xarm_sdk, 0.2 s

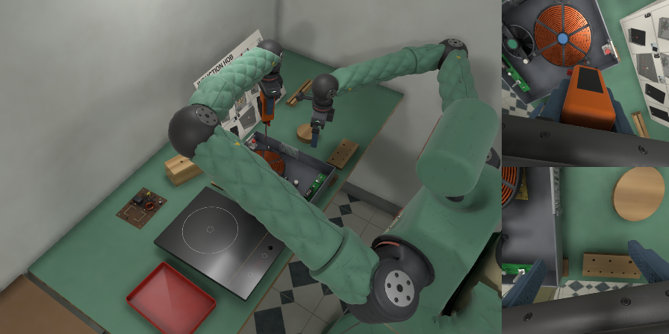R 579 -279 132, 0 0 -100, 39 -92 0, 110. L 714 -151 267, 0 0 -100, 84 -54 0, 42. Base. Camera 2 787 1289, 42 -51 -75, -77 -64 0
right.set_servo_cartesian([579.1, -279.0, 132.1, 180.0, -0.1, 22.7])
right.set_gripper_position(848)
left.set_servo_cartesian([713.8, -150.5, 266.8, 180.0, -0.2, 57.2])
left.set_gripper_position(324)
base.move(0.0, 0.0, 0.0)

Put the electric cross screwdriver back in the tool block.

right.set_servo_cartesian([578.5, -277.6, 132.5, 179.9, 0.0, 22.8])
right.set_gripper_position(850)
left.set_servo_cartesian([721.2, -92.1, 288.6, 180.0, -0.2, 60.2])
left.set_gripper_position(246)
base.move(0.0, -0.1, 0.0)
